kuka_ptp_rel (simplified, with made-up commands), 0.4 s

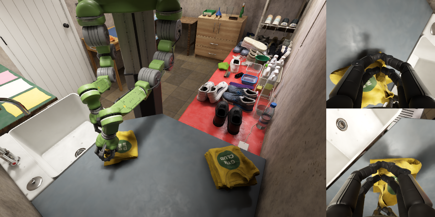R joints 0 -35 85 63 118 149 17, 433 -198 956, 0 0 -100, -20 98 0, 0, tips 19 -3 147, 18 6 148, -18 8 148, -18 -8 147. L joints -30 31 43 25 47 -102 142, 592 -172 957, 7 -35 -94, -18 -93 33, 0, tips 18 4 147, 18 -5 148, -18 -8 145, -18 8 145. Torso joints 753. Base. Camera 998 98 1621, -72 3 -69, 8 100 -5

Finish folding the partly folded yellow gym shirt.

R: PTP_REL {A1 3.05, A2 2.96, A3 -6.93, A4 1.52, A5 4.34, A6 -5.09, A7 1.58}
L: PTP_REL {A1 -1.62, A2 5.57, A3 -8.18, A4 -2.34, A5 -4.03, A6 6.85, A7 -2.71}
